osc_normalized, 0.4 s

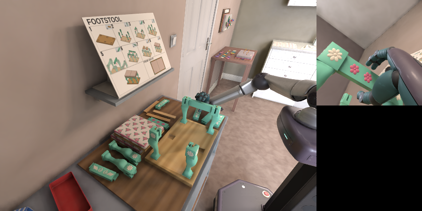R 501 -92 186, 21 98 2, 0 -2 100, 59, tips 15 10 124, 24 84 125, 6 84 125, -10 40 66, -22 39 59. Base. Camera 467 677 659, 29 -78 -55, -93 -36 1

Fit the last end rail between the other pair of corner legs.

[-0.196, -0.153, 0.183, 0.000, 0.000, 0.000, -0.22, 0.000, 0.000, 0.000, 0.000, 0.000, 0.000, 0.000, 0.000, 0.000, 0.000, 0.000, 0.000, 0.000, 0.000, 0.000, 0.000, 0.000, 0.000]
